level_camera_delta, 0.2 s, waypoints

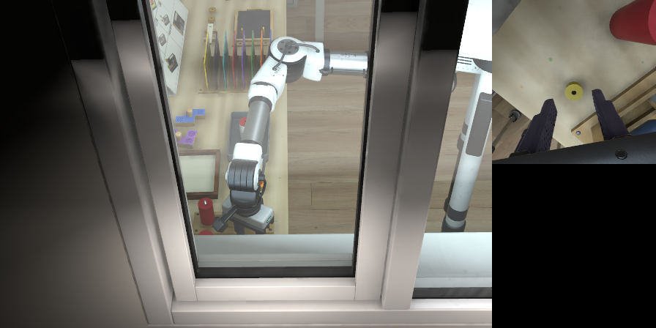R -72 1385 1055, 1 100 0, -85 1 52, 44. Base. Camera 1433, -4 73 68, 100 6 0

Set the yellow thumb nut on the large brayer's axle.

R500521500500500500497 B500500500
